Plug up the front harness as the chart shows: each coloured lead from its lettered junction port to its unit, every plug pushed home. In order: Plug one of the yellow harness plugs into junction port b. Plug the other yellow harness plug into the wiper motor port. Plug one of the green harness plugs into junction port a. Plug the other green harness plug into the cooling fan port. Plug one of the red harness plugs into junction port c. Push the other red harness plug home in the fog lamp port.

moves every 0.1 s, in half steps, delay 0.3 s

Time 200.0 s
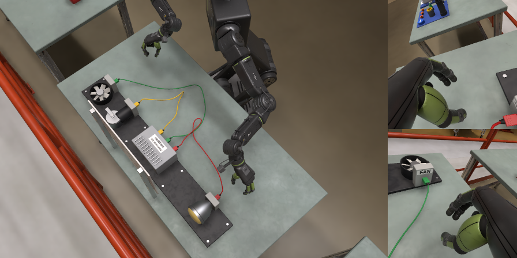C567 R436908531488595472402494521030t515524624i523569625m506569625r490540566l478539560e440870611 L542912352482596479422499563055t515488625i523418626m506417625r490460566l479461559e571884441

hold
hold
hold
hold
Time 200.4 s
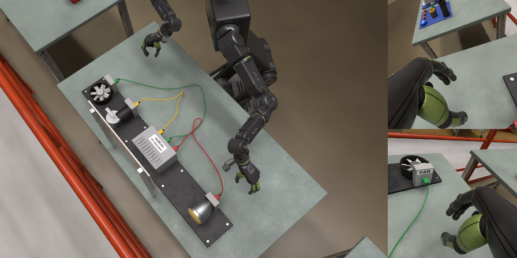C567 R435908531488595472402494521030t515524624i523569625m506569625r490540566l478539560e440870611 L546911352482596479422500563059t515490625i523416626m506416625r490460566l479461560e573884442

hold
hold
hold
hold
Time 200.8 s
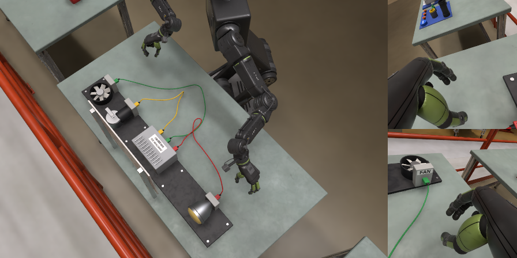C567 R436908531488595472402494521030t515524624i523569625m506569625r490540566l478539560e440870611 L546911352483596479422500563059t515490625i523416626m506416625r490460566l479461560e573884442

hold
hold
hold
hold
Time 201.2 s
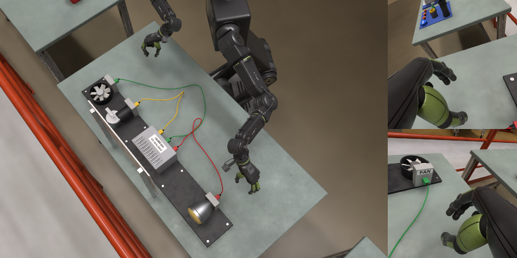C567 R436908531488595472402494521030t515524624i523569625m506569625r490540566l478539560e440870611 L546911352483596479422500563059t515490625i523416626m506416625r490460566l479461560e573884442

done
